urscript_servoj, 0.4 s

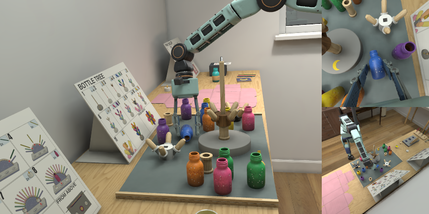R joints -16 71 -2 53 25 64 -119, 616 258 42, -19 32 -93, 86 51 0, 54. Torso joints 414. Base. Camera 59 1218 458, 55 -79 -28, -83 -55 -8
servoj([-0.2705, 1.2450, -0.0291, 0.9274, 0.4428, 1.1163, -2.0697])
rq_move(156)
set_torso([0.414])
set_base([0.000, 0.000, 0.0000])

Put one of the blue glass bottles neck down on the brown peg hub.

servoj([-0.2380, 1.2832, -0.0034, 0.8737, 0.4617, 1.1635, -2.0910])
rq_move(195)
